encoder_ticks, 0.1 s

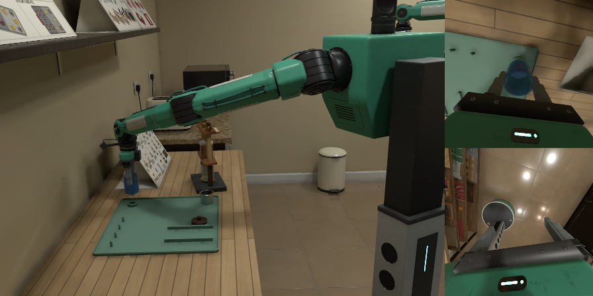R joints 17 115 -4 125 118 -87 30, 374 -444 1349, 0 0 -100, 0 -100 0, 110. L joints 62 56 -75 40 86 -73 46, 619 694 965, 0 0 -100, 89 -45 0, 58. Torso joints 836. Camera -974 1066 1555, 86 -42 -29, -44 -90 -3
2240,3362,2005,3468,3392,1053,2384,110,2753,2682,1195,2504,3031,1220,2575,58,836

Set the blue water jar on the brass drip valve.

2241,3362,2004,3467,3392,1053,2383,110,2771,2713,1197,2600,3013,1190,2644,49,836
